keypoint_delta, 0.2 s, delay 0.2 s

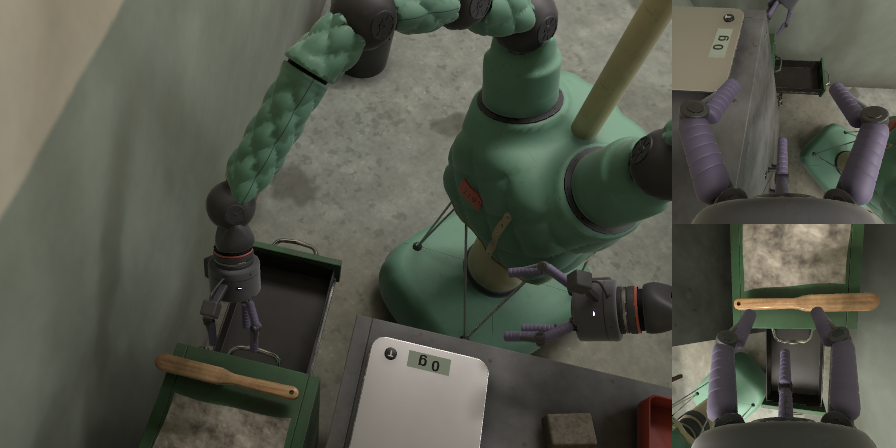R -136 1050 355, 0 81 -59, -96 -17 -23, 70. L 284 871 334, -85 50 16, -7 -40 91, 102. Camera 1794, 3 88 48, 100 -3 0

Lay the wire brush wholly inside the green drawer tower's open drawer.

R502519486501501500502501499 L500500500500500500500500500
